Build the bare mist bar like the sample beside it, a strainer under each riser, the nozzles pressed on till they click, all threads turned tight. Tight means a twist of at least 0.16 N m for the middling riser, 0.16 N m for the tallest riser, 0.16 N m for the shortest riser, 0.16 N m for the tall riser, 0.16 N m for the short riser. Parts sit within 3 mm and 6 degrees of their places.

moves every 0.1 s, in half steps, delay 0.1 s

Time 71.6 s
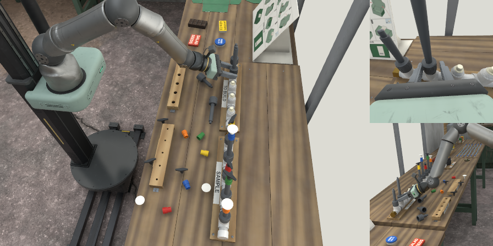C554 R547714477591542503504500400042e449616448

R552500499
R533498509
R508498521
R478500518
R457500506e491484491
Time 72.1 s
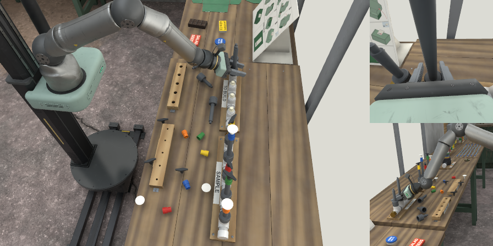C554 R553714479591542502503500400042e450618452

R445500505
R448500501
R467500491
R492500481
R522500482
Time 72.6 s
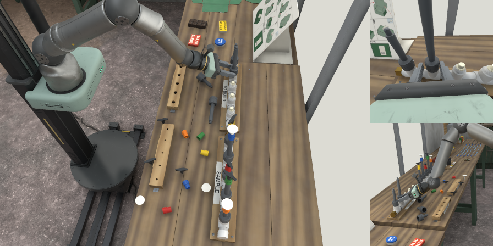C554 R543714478591542503503500400041e448614448

R543500494
R554500497
R552500499
R533500509
R508500521
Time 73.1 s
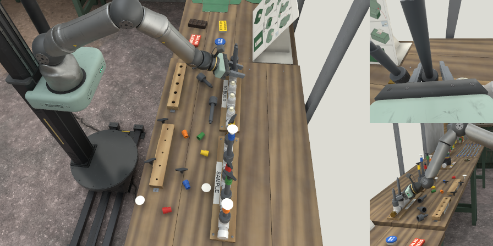C554 R554714478591542503503500400041e450619451

R478500518
R455500506
R443500505
R448500501e487480487
R469500491
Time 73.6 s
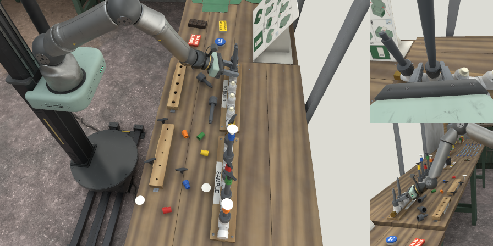C554 R544714479591542503503500400041e448614450

R492500479
R522500482
R543500494
R554500497
R552498499
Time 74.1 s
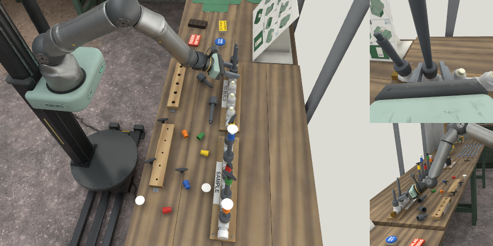C554 R549714478591542503504500400042e449616449

R533498509
R508498521
R478500518
R457500506
R445500505
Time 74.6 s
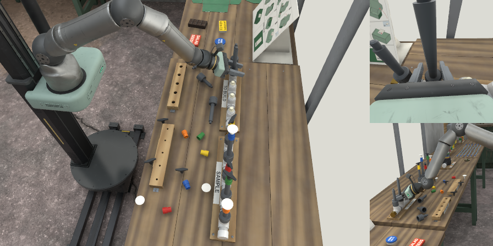C554 R551714479591542502503500400042e450618452

R448500501
R467500491
R492500479e494498477
R522500482
R543500494
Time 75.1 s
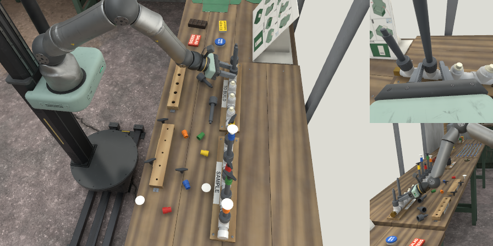C554 R543714477591542503503500400042e448614449

R554500497
R552500499
R535500509
R510500521
R478500518
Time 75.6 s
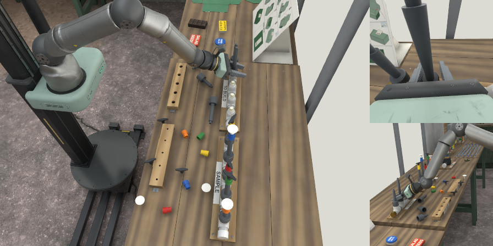C554 R554714479591542503503500400041e451619452

R455500506
R443500505
R446500503500498500500
R465500505500484500500
R488500505500472502500
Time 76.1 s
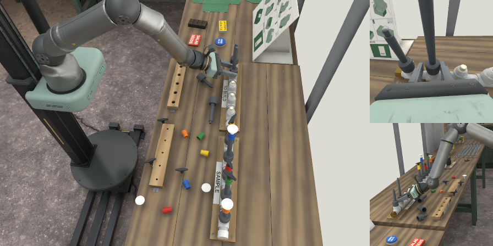C554 R544714479591542504505500400042e448614450

R498500504502466502500e492512431
R502500502500464500500
R502500502500464500500
R502500500500466500500
R500500498500466500500
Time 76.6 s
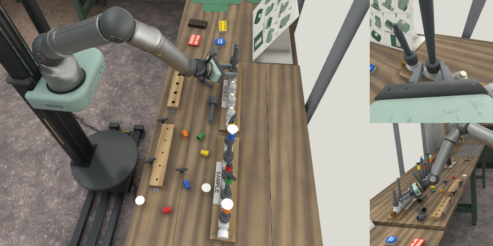C554 R543714480583542535539500408041e445619429

R500502496500468500500
R501500494500480500500
hold
hold
R500500500500500500485
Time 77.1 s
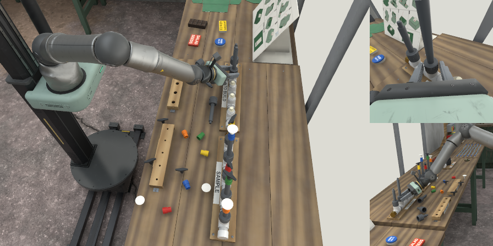C554 R543714479577542548553500415041e442627417

hold
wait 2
R500500500
R500502502500508500490
R500500500500516500500
R500500500500528500500
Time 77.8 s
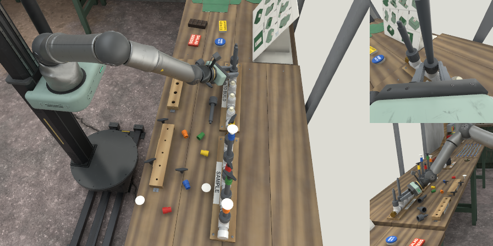C554 R544714479578542546550500414033e443624421

R500500500500536500500
R500500500500540500500
R500500498502540500500
R498500498502540502500
R496500498500540502500
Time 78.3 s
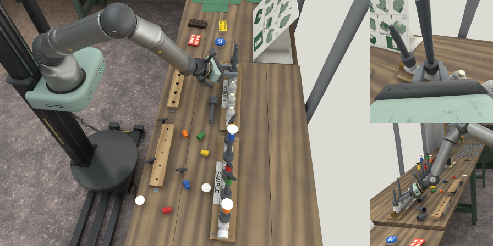C554 R544714479589542520522500402033e447615442

R496500498500534500500
R496500498500526500500
R496500500500516500500
hold
hold
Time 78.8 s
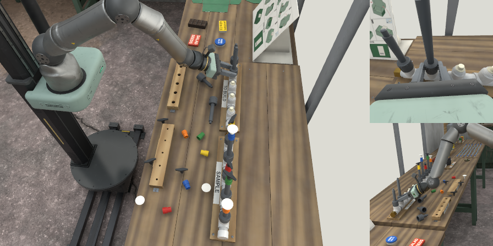C554 R544714478591542502502500400033e448614451

R496500500500506500511
hold
R498500500
hold
R498500500
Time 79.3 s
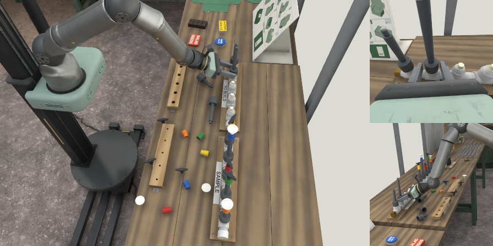C554 R544714478591542500500500400044e448614452

R492494499
R484488499
R474480500
R464476503500498504500
R457478510495490514500
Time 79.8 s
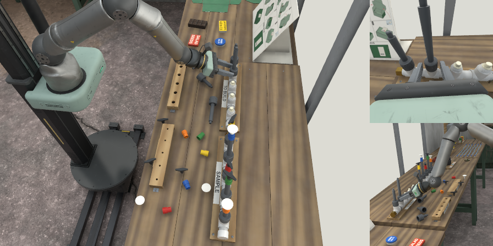C554 R539711478591542500500500400044e444608452

R454484520488482521500
R453490530486480525500
R454498538488478527503
R456504542488476527500
R460506545488476525500
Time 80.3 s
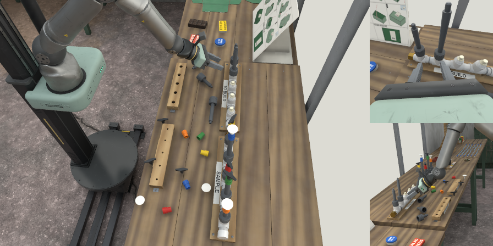C554 R526708486579561510518492402047e435596458

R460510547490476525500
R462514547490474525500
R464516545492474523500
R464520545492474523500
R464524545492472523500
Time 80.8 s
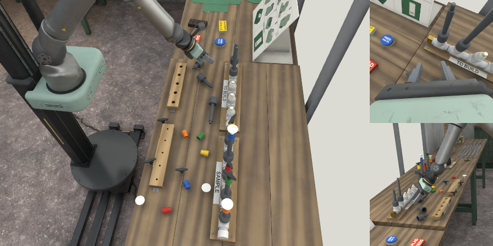C554 R516711499559578520543490410047e432593466

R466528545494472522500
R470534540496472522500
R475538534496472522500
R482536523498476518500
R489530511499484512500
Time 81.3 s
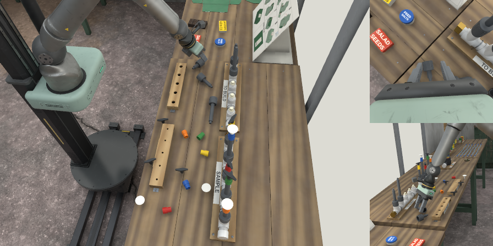C554 R508720510535589528567498426047e437598467

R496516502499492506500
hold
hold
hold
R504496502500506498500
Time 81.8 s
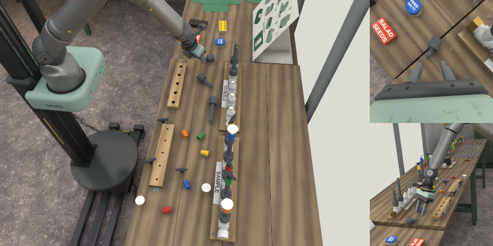C554 R507723511530591530571500429047e439599467

R510492505500514498500
R517490512500524496500
R525492514501530494500
R527494516503532494500
R529498517503532492500
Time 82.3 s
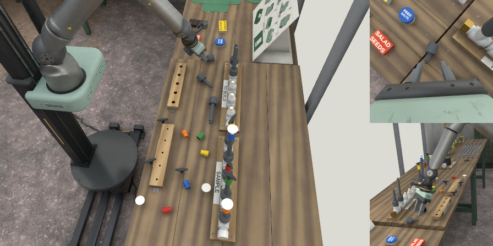C554 R511721513538589524556499417047e437598478

R527500516503532492500
R526500518503532492500
R527502516505532490500
R525506516505530490500
R519508510505524492500
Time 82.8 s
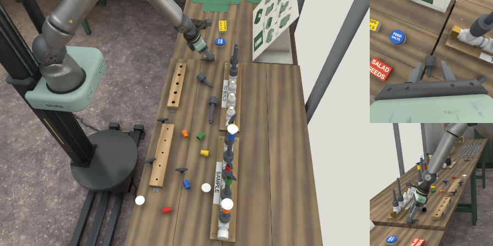C554 R519722518550585514528499404047e434602496

R511508507503516494500
R506506501502508496500
hold
hold
hold
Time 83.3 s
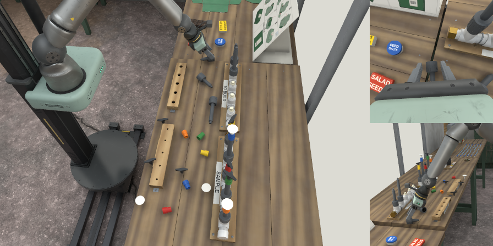C554 R521723519555583511518500402047e434604499

hold
hold
R500518502498502500500
R500532502
R500532502
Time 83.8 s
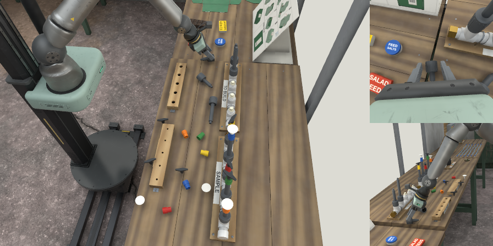C554 R521727519555583509518499402047e435606501

R500520498
R500512500
hold
R500500500
R500500500500500502460
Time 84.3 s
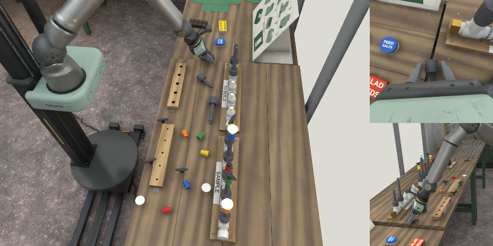C554 R521729519555583509518499402047e436608501

R500500500500500502460
R500500500500500500467
hold
R500498500
R498484500
R492468497
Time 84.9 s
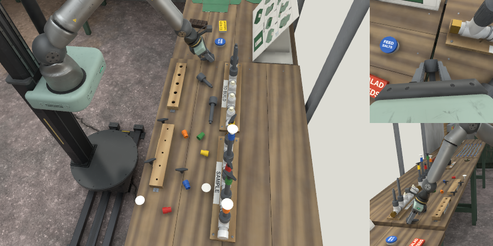C554 R521729519554583509518500402033e436608501

R473452484498498500500
R456444472496494498500
R464454473490482495500
R482474480484472495500
R491484483482470494500
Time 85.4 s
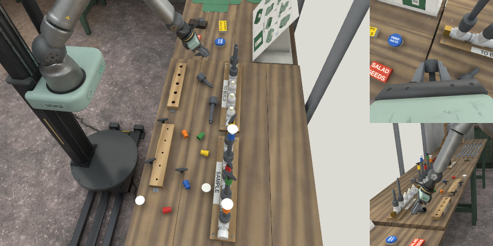C554 R513717513556582510530492405033e428595494

R493482483481468492500
R494482481481468490500
R496484482481470490500
R496484480481470492500
R498484480481470492500
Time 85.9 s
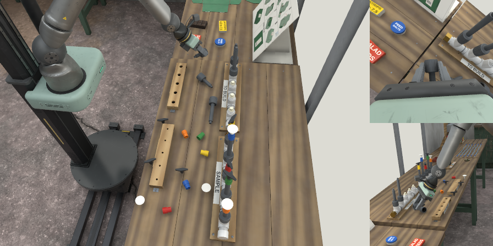C554 R512712509559580512555472421033e426591488

R498486478481468490500
R498486480481468490500
R500484478481470490500e496490472
R500486478481470490500e496490474
R502486478479470490500e496492478
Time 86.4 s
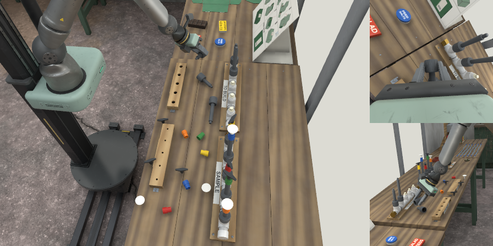C554 R511708502562577516571454447033e425588481

R502486478479472490500e496492480
R502488476479472490500e495494484
R504490476479470490500e497494484
R506488478479470490500
R506488476479472488500
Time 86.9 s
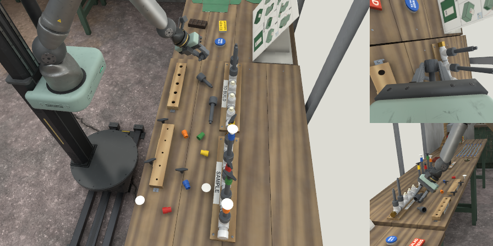C554 R512704496564575518577439480033e424586476

R504490476479472488500
R504490476479472490500
R506490476479472490500
R508490477479472488500
R508492477477472488500
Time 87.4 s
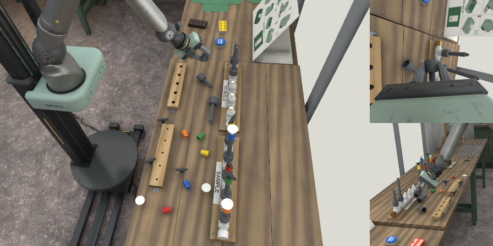C554 R514702490567572520571431514033e423585472

R508492477477474488500
R510492477477474488500
R510492477477472488500
R510492477477472486500
R510494477477474486500
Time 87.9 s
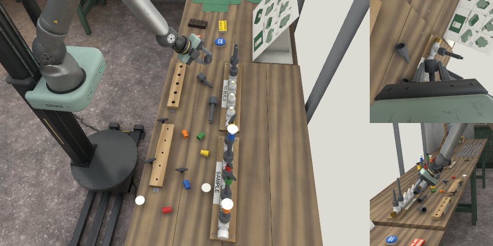C554 R516699483569569523554430546033e423585471

R510494477477474488500
R512494477477474488500
R512496477477476486500
R512496479477476486500
R514496477475474486500
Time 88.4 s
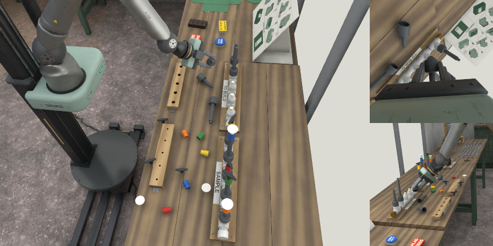C554 R519698477572565525531438572033e425586471

R514496477475474486500
R514498479477476486500
R516498479475476486500
R516500479475476486500
R516500481475476486500
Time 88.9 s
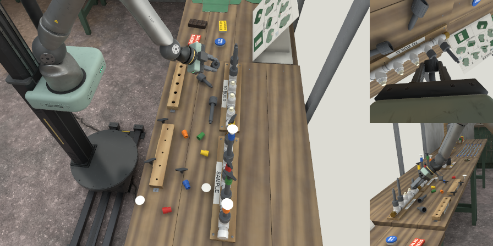C554 R523697471574562527505455589033e428589471

R518502479475476486500
R518502481475476486500
R520502482475478486500
R520504484475478484500
R520506484475478484500
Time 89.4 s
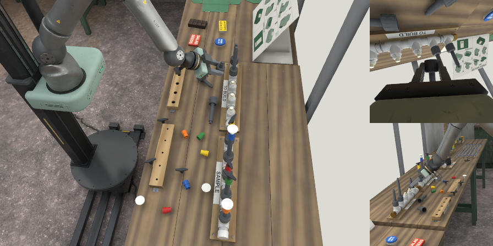C554 R528698466576558529479480596033e432593472

R521508484475478486500
R532514483477480488500
R542524482483486488500
R545530488491492493500
R541530496
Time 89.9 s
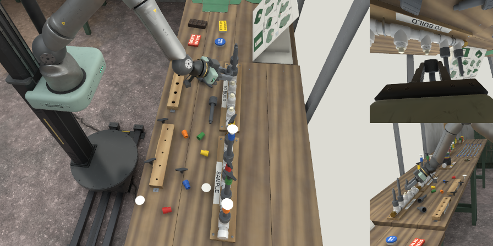C554 R538703461577556531463500593033e441602472

R524518498
hold
R500498500
hold
R500502502
R500508502
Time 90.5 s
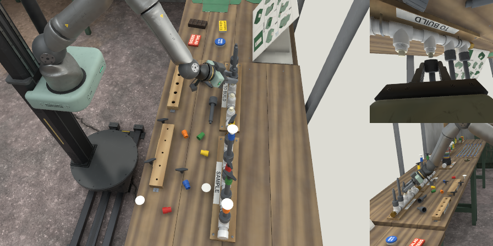C554 R541706461577556531463500593033e443605472

R500516500502500498500
R502520500
R500520500
R500516500
R500514500
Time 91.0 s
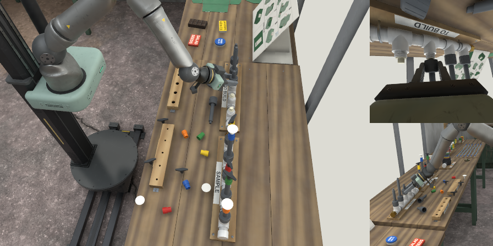C554 R541710462577555531463499593033e445609472

R500512500
R500510500500502500500
R502506500500512500500
R500504500500524500500
R500504500500530500500
